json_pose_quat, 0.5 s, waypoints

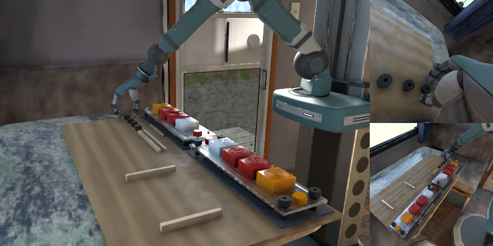R 630 -277 351, 0 0 -100, 89 -46 0, 32, tips 15 23 125, 24 70 126, 6 71 125. Base. Camera 941 862 681, -41 -86 -30, -90 43 0
{"arm": {"position": [0.630, -0.277, 0.351], "rotation": [0.000, -0.855, -0.519, -0.001], "gripper": 0.032, "thumb": [0.015, 0.023, 0.125], "index": [0.024, 0.070, 0.126], "middle": [0.006, 0.071, 0.125]}, "base": [0.000, 0.000, 0.000]}

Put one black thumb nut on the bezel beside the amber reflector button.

{"arm": {"position": [0.629, -0.277, 0.348], "gripper": 0.022, "thumb": [0.015, 0.029, 0.125], "index": [0.024, 0.064, 0.126], "middle": [0.007, 0.066, 0.125]}, "base": [0.000, 0.000, -0.001]}
